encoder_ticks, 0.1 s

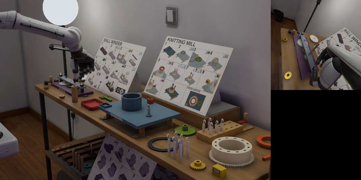R joints 7 2 108 21 60 -86, 589 48 81, -1 -1 -100, 72 70 -1, 12, tips 24 42 154, 25 89 156, 9 62 103, -14 57 92, -30 56 83. Torso joints 289. Base. Camera -294 -1748 638, 54 79 -30, 82 -57 -2
2132,2076,3278,2284,2727,1064,12,24,42,154,25,89,156,9,62,103,-14,57,92,-30,56,83,289,0,0,2048

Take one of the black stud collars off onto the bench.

2133,2086,3268,2290,2717,1073,11,24,43,155,25,91,157,9,62,105,-14,57,93,-30,56,84,289,0,0,2048
